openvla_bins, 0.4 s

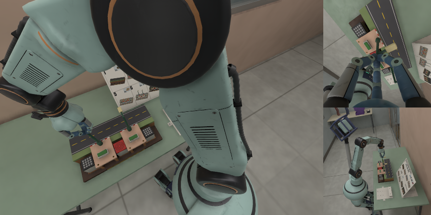R -294 89 497, 1 56 83, 49 -73 49, 0, tips 0 -6 147, 4 4 146, -7 3 147. Base. Camera 704, 0 -55 -84

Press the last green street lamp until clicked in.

129 126 124 129 125 129 15 128 127 129 129 129 129 127 129 130 128 128 128
